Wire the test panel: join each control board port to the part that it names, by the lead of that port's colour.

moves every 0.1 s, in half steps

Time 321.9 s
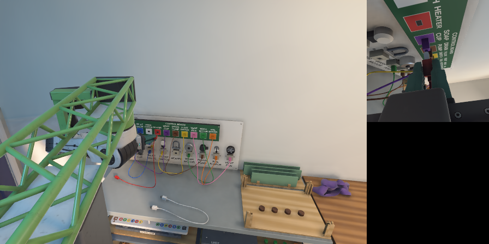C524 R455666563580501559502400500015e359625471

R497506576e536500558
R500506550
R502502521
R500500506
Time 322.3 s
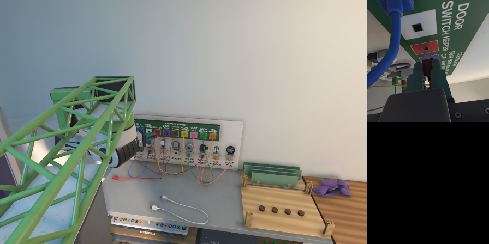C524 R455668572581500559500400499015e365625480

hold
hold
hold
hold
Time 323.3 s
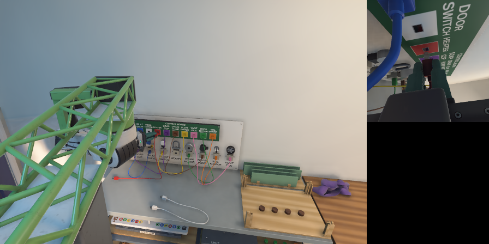C524 R455668572581500559500400500015e365625480

R500498508
R500498511
R502498513
R503500511
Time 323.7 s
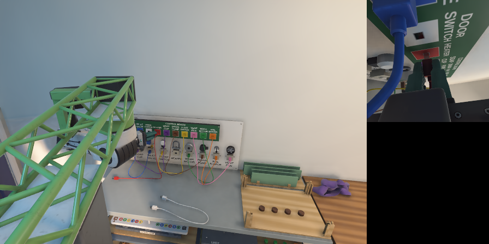C524 R455667575581500559500400500015e366624482

R502500513
R502498516
R503498517
R503498517
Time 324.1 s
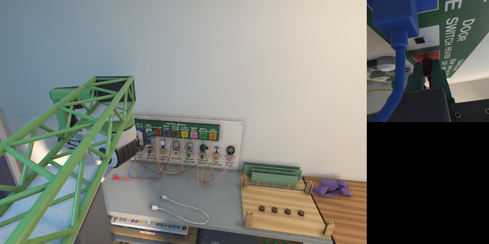C524 R456667576581500558500400500015e367624484

R502498521
R502498524
R504498528
R505498530
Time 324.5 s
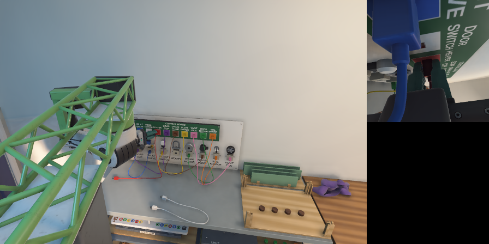C524 R456667577582500557499400500015e368623485

R500500500500500500500
R499500501500496500500
hold
hold
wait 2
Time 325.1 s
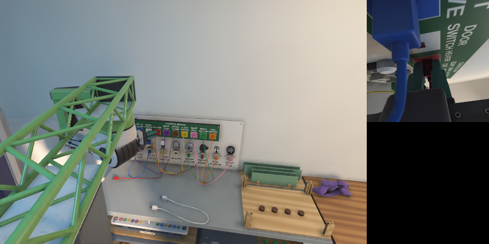C524 R456667577582499558499400500015e368624485

R500500500499496501500
hold
R499500499
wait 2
R499500499500500500515
hold
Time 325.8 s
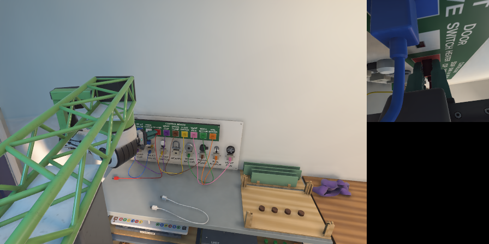C524 R456667577581500559500400500015e368624484

hold
hold
hold
hold
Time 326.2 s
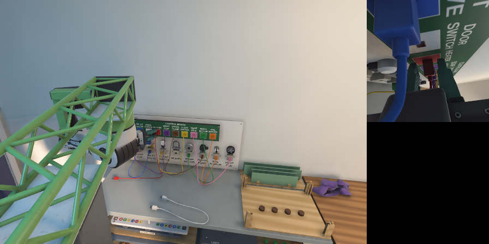C524 R456668577581500559500400500029e368624484

R501498499
hold
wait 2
R490498485
R479496464
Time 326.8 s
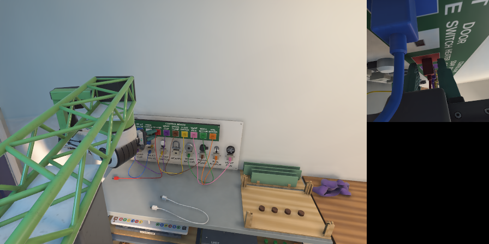C524 R455667576581500559500400500030e367624483

R466492432
R459488409499498501500
R465488409490488510500
R475492421484476520500e452488399
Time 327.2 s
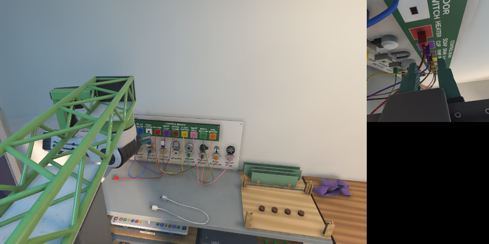C524 R447666559578504562503400503030e357621467

R483496440478470526500e463500408
R482500455475468529500
R486504465473470529500
R485506466471470528500
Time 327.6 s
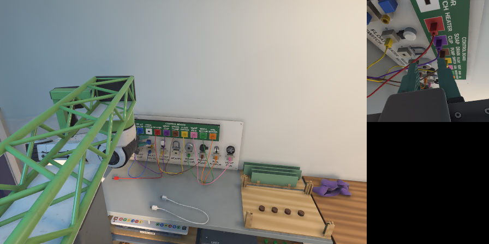C524 R444665549559530575519405523030e351624450

R482508469471470528500
R478510471471470528500
R475514471467470529500e505492532
R472516468461468529500e507468559
